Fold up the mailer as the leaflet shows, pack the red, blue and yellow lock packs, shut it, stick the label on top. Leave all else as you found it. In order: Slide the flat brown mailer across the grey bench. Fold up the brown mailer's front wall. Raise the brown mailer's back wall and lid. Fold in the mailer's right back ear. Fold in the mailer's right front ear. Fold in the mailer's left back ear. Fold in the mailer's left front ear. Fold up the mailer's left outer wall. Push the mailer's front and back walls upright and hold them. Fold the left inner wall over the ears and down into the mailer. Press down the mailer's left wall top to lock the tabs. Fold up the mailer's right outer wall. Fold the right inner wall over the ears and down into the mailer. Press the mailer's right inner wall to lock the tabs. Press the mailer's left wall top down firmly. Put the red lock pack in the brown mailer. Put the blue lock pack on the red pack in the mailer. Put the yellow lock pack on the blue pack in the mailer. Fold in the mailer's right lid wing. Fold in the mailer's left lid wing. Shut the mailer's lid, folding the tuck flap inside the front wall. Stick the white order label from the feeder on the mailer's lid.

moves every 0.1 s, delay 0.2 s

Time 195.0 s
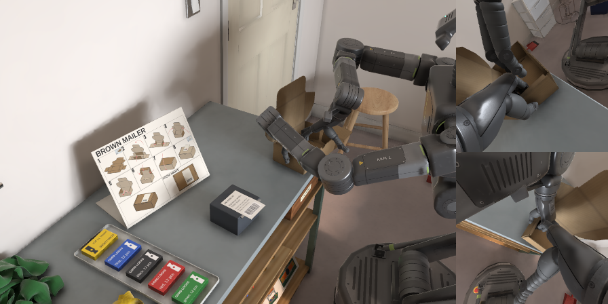C537 R580731566521596483426528561096t515463606i521630607m504630608r488631604l469625583e607677636 L554755585497600497424495435003t515461623i519442626m504443624r488445620l473447609e578712511

R501499496 L499499493500497500500i500524489r500502499 B500504488
R500499496500497500500 L499499493500497500500 B499505487
R500499496500497500500 L499499493500497500500 B499506486
R501499494500496500500 L498499491500497500500 B499506485
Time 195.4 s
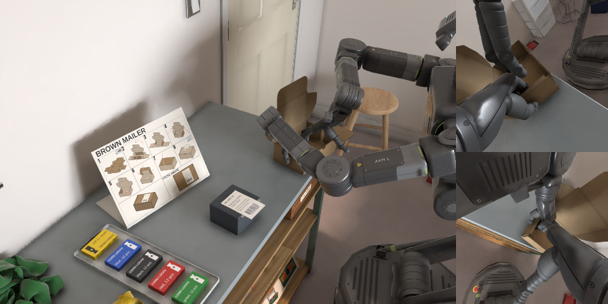C537 R580731566521596483426528561096t515463606i521630607m504630608r488631604l469625583e609677636 L554755585496600497424495435003t515461623i520442626m504443624r488445621l473447609e576712509

R501499493500496500500 L498499490500496500500 B499506484
R500499494500496500500 L498499491500496500500 B499507482
R500499494500496501500 L498499490499496500500i499522490l499500500 B499507481
R500499493500496501500 L498498489500496500500 B499507480
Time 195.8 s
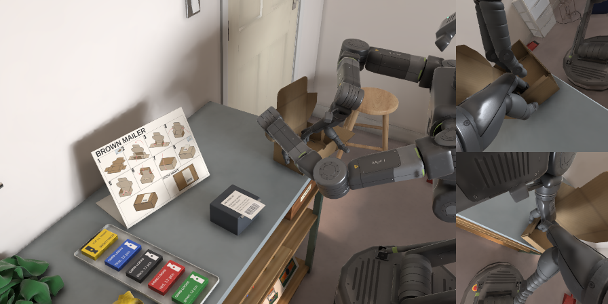C537 R580731566522596483426528561096t515463606i521630607m504630608r488631604l469625583e612677635 L554755585496600497424495435003t515461623i520442625m504443624r488445620l473447609e574713507

R501499493500496500500 L497499488500495500500e499498486 B499508479
R501499493500495500500 L498499488500495500500i497519491 B499509478
R501499492500495500500 L497499488500495500500 B499509478
R500499491500495500500 L498499487500495500500 B499508477
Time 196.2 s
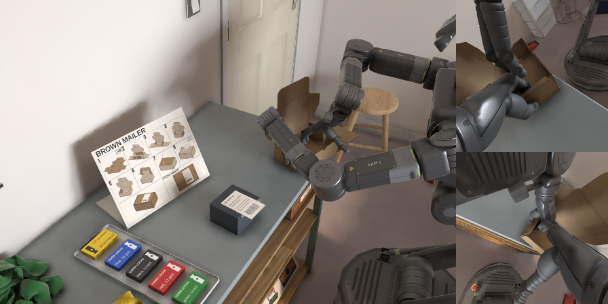C537 R580731566521596483426527561096t515463606i521630607m504630608r488631604l469625583e615676633 L555755585496600497424495435003t515462623i524443625m504444624r488444621l472446609e570713505

R500499492500495500500 L497499487500495501500 B499509476
R501499492499495500500 L497499488499495501500i496518492l501501499 B499509476
R501499492500495500500 L497498487499495500500 B499509476
R501499491500494500500 L497498486500495500500i497520491 B499509475
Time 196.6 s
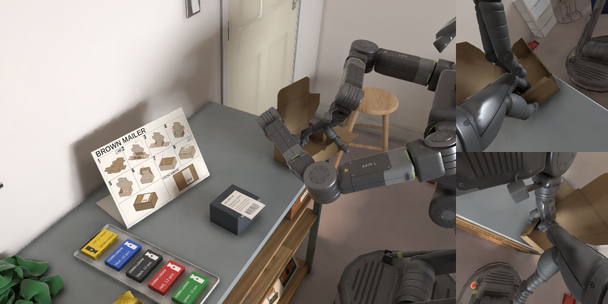C537 R580731566522596483426528561096t515463606i521630607m504630608r488631604l469625583e619677632 L554755584496600497424495435003t515462623i522443625m504443624r488444621l472446609e566714503

R500499492500494501500 L497499486500494500500i500523490l501501500 B498510474
R500499491500494501500 L497499486500494500500i501524489 B498510474
R501499491500494500500 L497499486500494500500 B499510474
R501499491500494500500 L497498486500494500500i499522490 B499510474
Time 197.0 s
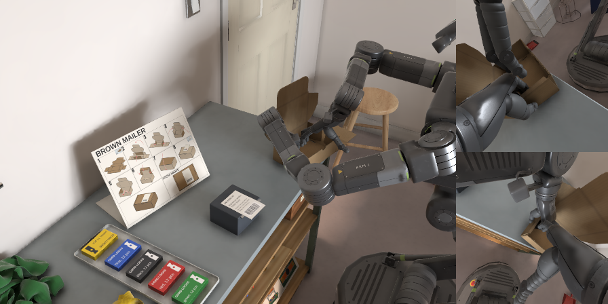C537 R580731566521596483425527561096t515463606i521630607m504630608r488631604l469625583e624677630 L554755584496600497424495435003t514461623i520443626m504444624r488444621l473446609e562714502

R500499492499495500500 L497499487500494500500i498520491l500501499 B499510474
R500499491500495500500 L498499486500495500500 B499510475
R501498491500495500500 L498499486500495500500i497518492l499501500 B499510475
R501499491500494500500 L497499487500495500500 B498509475
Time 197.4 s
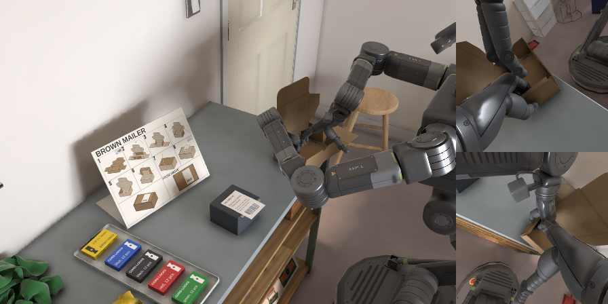C537 R580731566522596483426528561096t515463606i521630607m504630608r488631604l469625583e627677628 L554755584496600497425495434003t514462623i524444626m504444624r488444621l474446609e557715500

R501499492500494501500 L497498487500494500500t502467483i495516493 B498509475
R501499492500495501500 L498498487500495500500 B499509476
R501499492500495500500 L497499487500495500500i495517492l500502499 B499509477
R500499492500495500500e497497495 L497499487500495500500i497519491 B499509477
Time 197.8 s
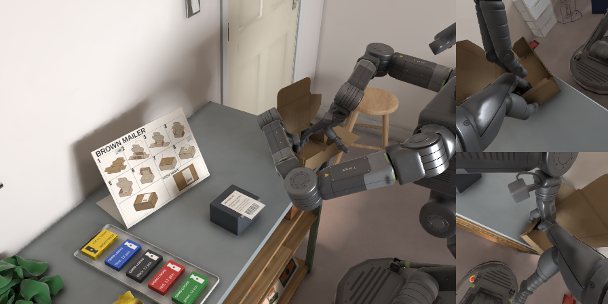C537 R580731566521596483425527561096t515463606i521630607m504630608r488631604l469625583e631677626 L554755584496600497425495435003t514462623i524443626m504444624r488444621l473445609e552715498

R501499492500495500500e498497496 L497499488500495500500i497520490 B499509477
R501498492500495500500e497498495 L498498488500495500500i496519491 B499508478
R501498493500495500500e498501497 L498499489500495500500i492513494 B499508479
R501499493499496500500e497501496 L499499489500496500500t504465482l501503499 B499507480
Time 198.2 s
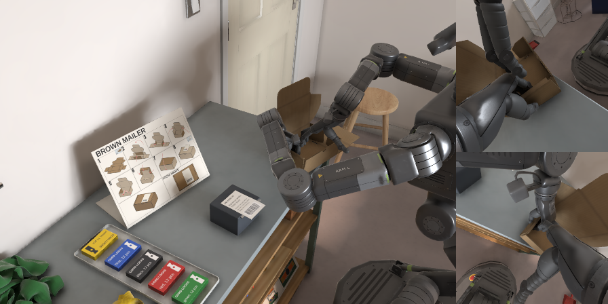C537 R580731566522596483425527561096t515463606i521630607m504630608r488631604l469625583e634676624 L554755584497600497424495435003t514463624i529446624m504444623r488444621l473444609e548715497

R501499493500496500500 L498498489500496501500i498519491 B499507481
R501499494500496500500 L498499490500496501500 B499507483
R501499494500496501500 L498499491500496500500 B499507484
R500499494500497501500 L498499491500497500500 B499506485
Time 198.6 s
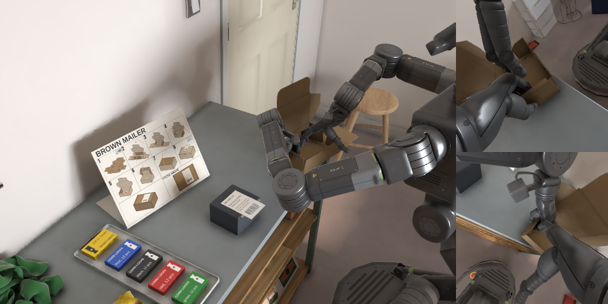C537 R580731566522596483425528560096t515463606i521630607m504630608r488631604l469625583e637676622 L554755584496600497425495435003t513462623i524444625m504444624r488444621l473446609e544714496

R501499495500497500500 L499498492500497500500t506467483r500504499l501501500 B499505485
R501499496500497500500 L500498493500497500500 B499505486
R502499496500497500500 L500499494500497500500 B499504488
R501499496500498500500 L500499494 B500504490
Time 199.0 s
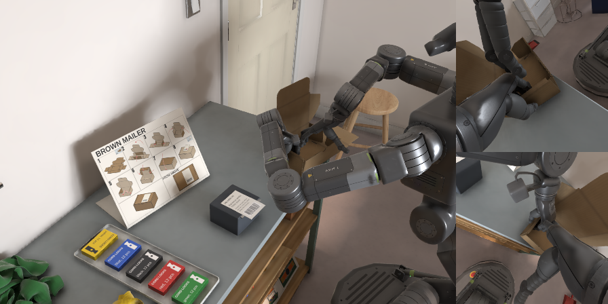C537 R580731565522596483425527560096t515463606i521630607m504630608r488631604l469625583e639676621 L554755584496600497425495434003t513462623i524444625m504444624r487444621l473445609e541714496

R501499496500498500500 L499499495500498500500 B500504491
L500498496500498500500 B500503492
R501499498500499500500 L500499497t506466482r501504498 B499502494
R502498498500499500500 L501498497 B500502496
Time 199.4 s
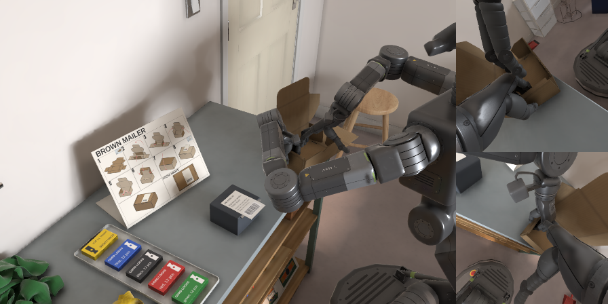C537 R580731565522596483425528560096t515463606i521630607m504630608r488631604l469625583e640676620 L554755584497600497425495434003t514462623i524444625m504444623r487445621l473446609e539714496

B500501497
R501499499 L500499498500499500500
L501499500
hold
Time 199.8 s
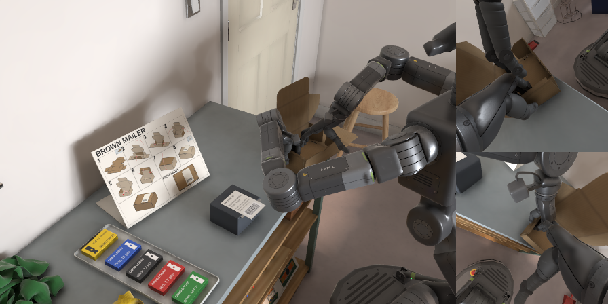C537 R580731565522596483425528560096t515463606i521630607m504630608r488631604l469625583e640676619 L554755584497600497425495434003t514462623i524444625m504444623r488445621l473446609e539713496

hold
Lt507466482i496520491
hold
hold
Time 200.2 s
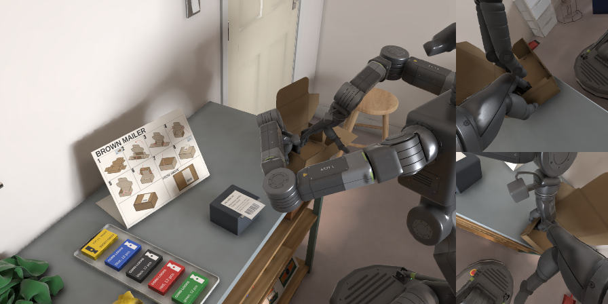C537 R580731565522596483425528560096t515463606i521630607m504630608r488631604l469625583e640676619 L554755584497600497425495434003t514462623i524444625m504444623r488445621l473446609e539713496

R503512496500502500500 Lt506474488i504519492m500508496r500502499l499501500
R504523493500505501500 Lt504479491i504517493m500506496r500500501l499500500
R504524493 Lt501482493i501515494m500505497r500499501
R502514497 Lt497484494i496511496m501503499
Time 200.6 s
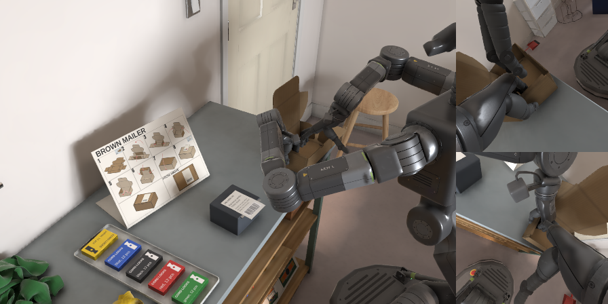C537 R580734565522596483426528562096t515463606i521630607m504630608r488631604l469625583e639679619 L554755584497600497425496434003t518462624i523443626m504445623r488447620l473447609e539713496

R502507500 Lt498486495i498510496m501503499r500501500
R502505501 Lt499487495m501502499
R502505501 Lt499488496i499509497
R502505501 Li500509497r500502499
